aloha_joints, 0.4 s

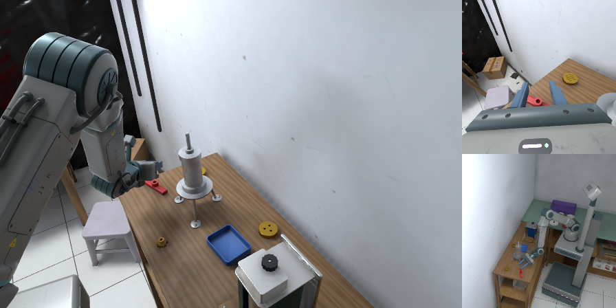R joints -45 52 23 114 12 -48 154, 364 571 104, 46 75 -47, 86 -51 4, 42. Torso joints 544. Camera 335 -227 676, 28 76 -58, 93 -36 -4
[-0.783, 0.911, 0.397, 1.988, 0.214, -0.835, 2.682, 0.39, 0.544]

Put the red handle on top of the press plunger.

[-0.700, 1.053, 0.493, 1.951, 0.136, -0.928, 2.638, 0.39, 0.544]
